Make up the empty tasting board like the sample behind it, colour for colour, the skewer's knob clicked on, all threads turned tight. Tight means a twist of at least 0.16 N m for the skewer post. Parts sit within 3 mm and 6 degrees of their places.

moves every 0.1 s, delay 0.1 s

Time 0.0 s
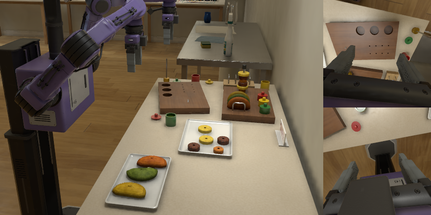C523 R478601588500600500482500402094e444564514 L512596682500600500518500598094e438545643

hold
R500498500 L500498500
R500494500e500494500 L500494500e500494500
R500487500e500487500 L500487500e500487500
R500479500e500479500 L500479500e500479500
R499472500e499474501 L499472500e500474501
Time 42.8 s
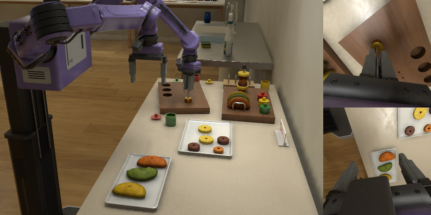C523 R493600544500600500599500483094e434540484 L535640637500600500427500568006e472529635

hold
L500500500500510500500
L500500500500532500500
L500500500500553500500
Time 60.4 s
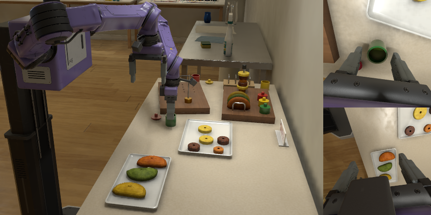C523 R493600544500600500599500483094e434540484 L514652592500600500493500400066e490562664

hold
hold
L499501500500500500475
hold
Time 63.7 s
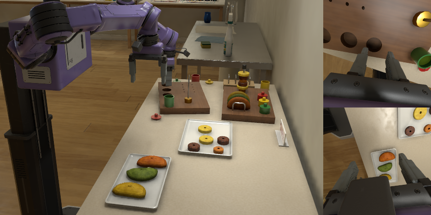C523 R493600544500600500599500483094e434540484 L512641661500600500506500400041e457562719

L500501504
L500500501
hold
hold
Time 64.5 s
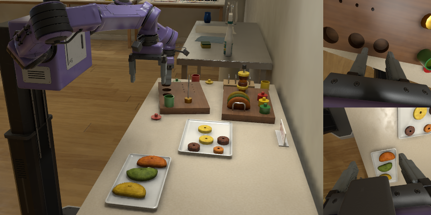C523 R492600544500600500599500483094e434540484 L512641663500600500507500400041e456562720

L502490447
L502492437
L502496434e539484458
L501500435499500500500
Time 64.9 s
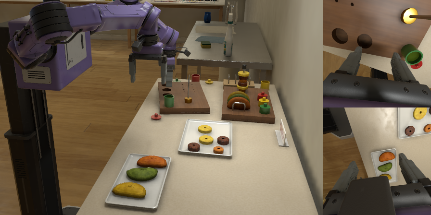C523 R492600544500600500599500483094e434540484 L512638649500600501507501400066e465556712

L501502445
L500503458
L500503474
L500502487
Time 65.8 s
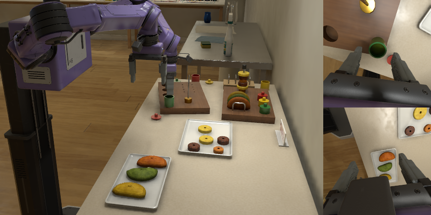C523 R493600544500600500599500483094e434540484 L513639627500600500507500400066e477552696

L500509500
L500518500
L500525499
L500525499
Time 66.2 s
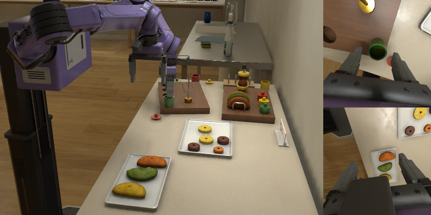C523 R492600544500600500599500483094e434540484 L513642626500600500507500400066e478553695

L500520499
L500512500
hold
hold
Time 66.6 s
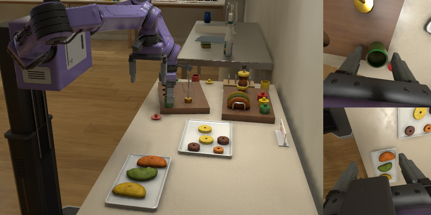C523 R493600544500600500599500483094e434540484 L513648626500600500507500400066e480556694

L500500500500500499475
hold
hold
hold
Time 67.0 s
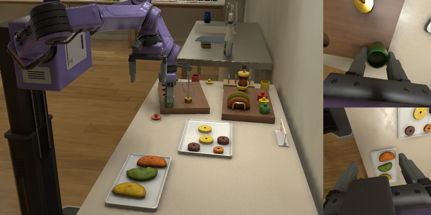C523 R493600544500600500599500483094e434540484 L513649626500600500507500400045e480556694

hold
L500500500500500500496
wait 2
L500495500e499501503
L499489502
L499481510
L499476521
L498476540500501500500
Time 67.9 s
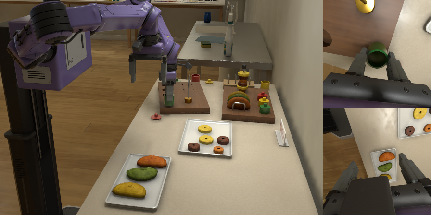C523 R493600544500600500599500483094e434540484 L513646627500600500507500400045e479556695

L498481556e465504545
L497488569500502501500e456512552
L497493575e451518551
L497498578500502500500e448524547
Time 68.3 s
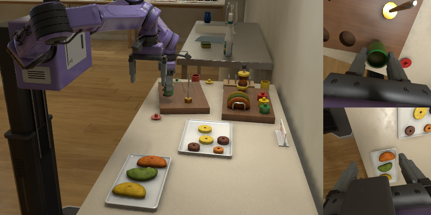C523 R492600544500600500599500483094e434540484 L512639642501600500506500400045e469556708

L496502579501502500500
L496507579
L496510578501502500500
L497514576
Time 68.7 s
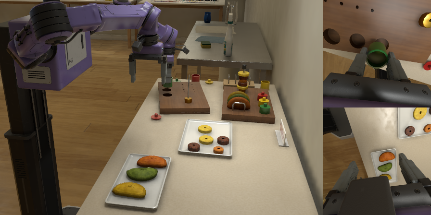C523 R493600544500600500599500483094e434540484 L512639667501600499504499400045e452564723

L497516572
L497515558501501500500
L498511543
L499507525
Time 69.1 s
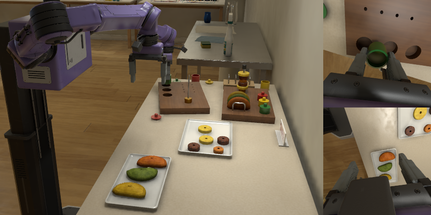C523 R493600544500600500599500483094e434540484 L511644690501600499502499400045e438573729

L499503512
hold
hold
hold
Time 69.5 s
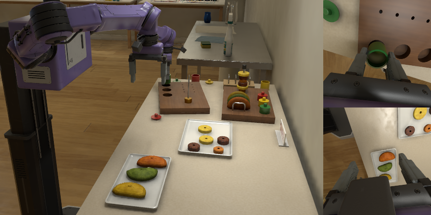C523 R493600544500600500599500483094e434540484 L510646696501600500502500400045e435575730

L500500500
L500502500
L500504500
L499506501
L499507500
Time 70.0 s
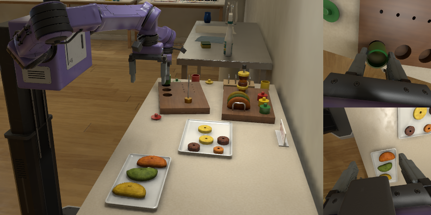C523 R493600544500600500599500483094e434540484 L510647697501600500502500400045e435575730

L499507500
L500507500
L500507500
L500507500
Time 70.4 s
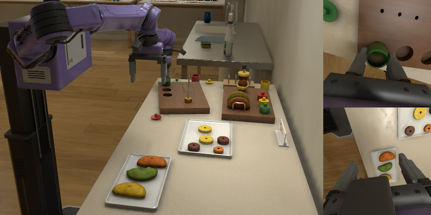C523 R493600544500600500599500483094e434540484 L510649697501600500502500400045e435575730

L500507500
L500507500
L500507500
L500507500
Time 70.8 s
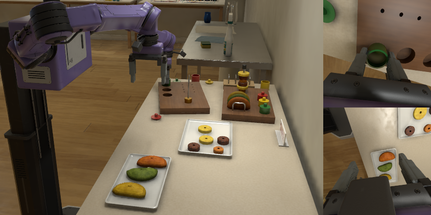C523 R493600544500600500599500483094e434540484 L510651697501600500502500400045e436574729

L500507500
L500507500
L499505500
hold
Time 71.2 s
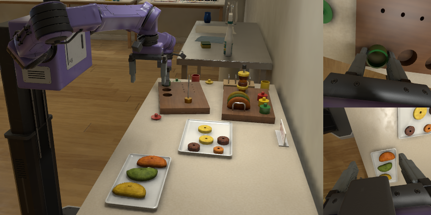C523 R493600544500600500599500483094e434540484 L510654697501600500502500400045e437574729

hold
L500501499500500500511
hold
L500500500
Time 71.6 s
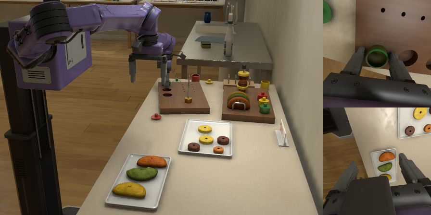C523 R492600544500600500599500483094e434540484 L510654697501600500502500400056e437574729

hold
hold
L500495500
L500490500
L500481500
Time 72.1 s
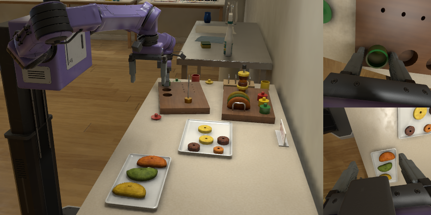C523 R493600544500600500599500483094e434540484 L510654697501600500502500400056e437574729

L501475503500499500500
L508475516500492500500
L516481533500484501478
L524493549500476501500
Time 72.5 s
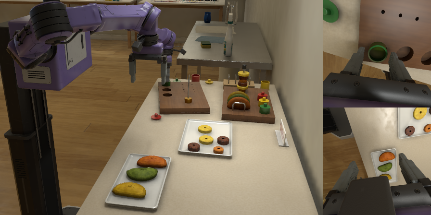C523 R492600544500600500599500483094e434540484 L511647698501600500504500400056e435575730

L529504558500472501500
L529512560500472500500
L527516557500473500500
L522515546501478500500
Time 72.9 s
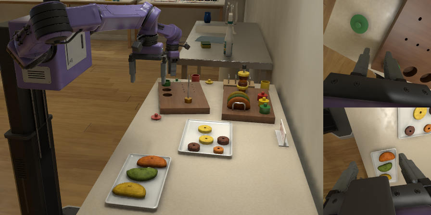C523 R493600544500600500599500483094e434540484 L519647715499600499531500405034e439572729

L516512534501484500500
L510508519501491499500
hold
hold
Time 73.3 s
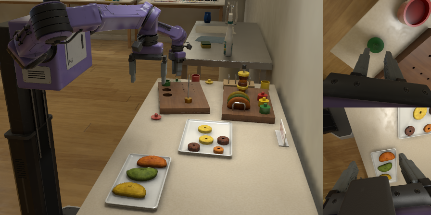C523 R493600544500600500599500483094e434540484 L525651727499600500550500414034e446569726

hold
hold
hold
L500503500
L499508500
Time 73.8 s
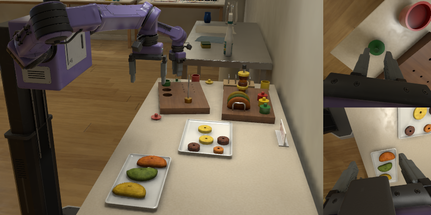C523 R493600544500600500599500483094e434540484 L525652728500600500551500414034e446569726

L499515501
L499521501
L499521501
L499517501
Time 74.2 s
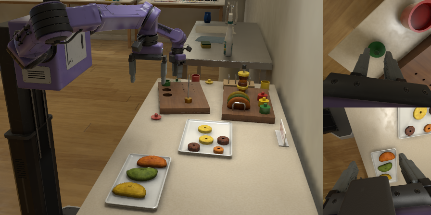C523 R492600544500600500599500483094e434540484 L525655728500600500551500414034e448569725

L500510500
L500504500
hold
L500500500500500500476
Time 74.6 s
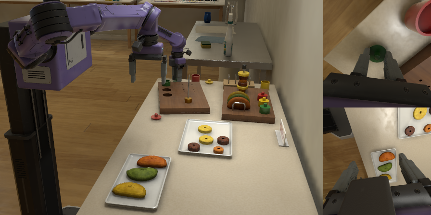C523 R493600544500600500599500483094e434540484 L525660728500600500551500414034e449569724

hold
hold
hold
hold
L500500500500500500497
L500500500500500500497
L500500500500500500505
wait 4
L500496500
L500490500
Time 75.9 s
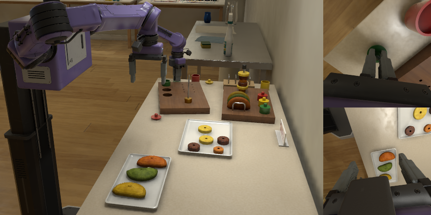C523 R492600544500600500599500483094e434540484 L525660728500600500551500414013e450569724

L500481500
L498473496
L490468480
L480466460
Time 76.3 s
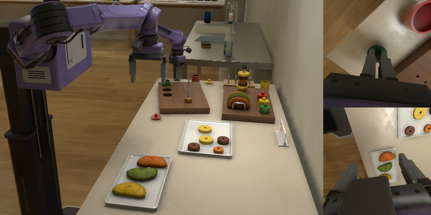C523 R493600544500600500599500483094e434540484 L525655728500600500551500414013e447569725

L474468447
L472471442
L473479443
L474488446
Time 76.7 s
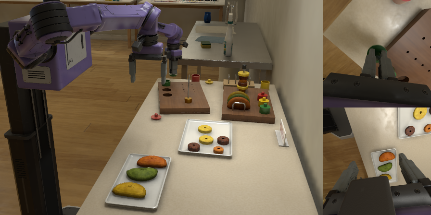C523 R492600544500600500599500483094e434540484 L518645714501600500551500414013e437573729

L479495456
L484499467
L490501481
hold
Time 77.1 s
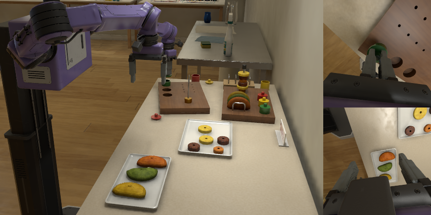C523 R493600544500600500599500483094e434540484 L511642699500600500551500414013e434575730

hold
hold
L500500499
hold
L500501499
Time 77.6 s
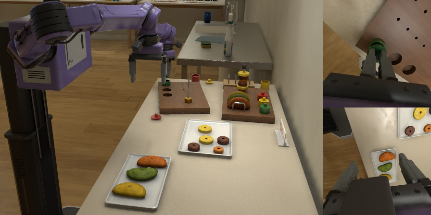C523 R493600544500600500599500483094e434540484 L510642697500600500551500414013e434575730

L500503500
L500506500
L500507500
L500508500
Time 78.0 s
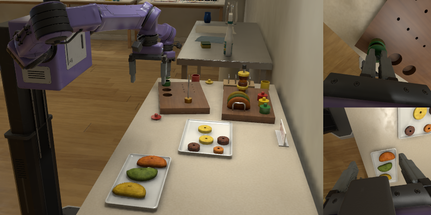C523 R493600544500600500599500483094e434540484 L510643697500600500551500414013e434575730

L500507500
L500507500
L500507500
L500508500
